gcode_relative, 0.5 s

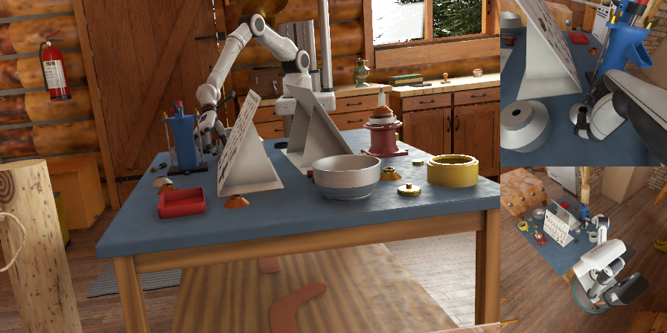R 745 -263 748, 13 38 -91, 95 -32 0, 11, tips 24 43 155, 25 89 157, 9 62 106, -14 57 94, -30 55 85. Base. Camera 2378 155 1097, -95 -19 -23, -16 98 -11

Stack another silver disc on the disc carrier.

G91 G1 X0.0 Y0.0 Z0.0 A0.0 B0.0 C0.0 S0.0
M100 (thumb) 0.8 4.5 -1.7
M100 (index) 0.5 -4.0 -2.6
M100 (middle) 0.1 -0.5 -8.9
M100 (ring) 0.3 -0.1 -6.4
M100 (little) 0.8 1.7 -7.0
